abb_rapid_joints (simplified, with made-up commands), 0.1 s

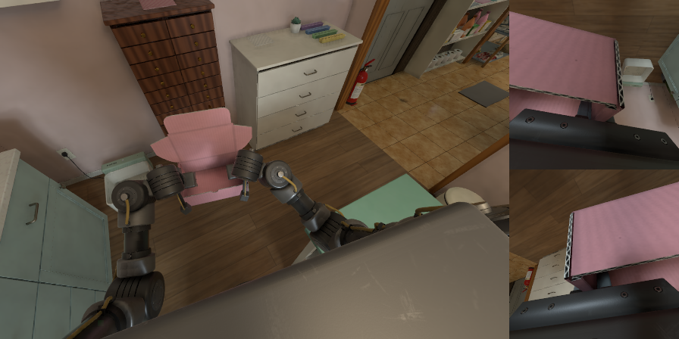R joints 18 6 -28 110 -29 -97 62, 536 -116 129, 52 -4 -85, 9 100 0, 9. L joints 21 -5 -11 102 -72 -95 78, 555 94 129, 53 -4 -85, 8 100 0, 9. Torso joints 886. Base. Camera 121 -23 732, 55 -19 -81, -32 -95 0
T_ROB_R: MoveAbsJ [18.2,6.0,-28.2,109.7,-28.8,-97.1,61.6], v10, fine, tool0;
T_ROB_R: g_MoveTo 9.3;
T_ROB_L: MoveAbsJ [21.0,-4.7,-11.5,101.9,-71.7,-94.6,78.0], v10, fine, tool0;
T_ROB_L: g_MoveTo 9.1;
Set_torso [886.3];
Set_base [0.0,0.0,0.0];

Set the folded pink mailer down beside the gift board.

T_ROB_R: MoveAbsJ [18.1,6.4,-29.0,110.6,-28.7,-97.7,62.7], v50, fine, tool0;
T_ROB_R: g_MoveTo 6.6;
T_ROB_L: MoveAbsJ [20.0,-6.2,-9.5,102.9,-72.2,-95.8,75.8], v80, fine, tool0;
T_ROB_L: g_MoveTo 4.3;
Set_base [-15.0,0.0,0.0];
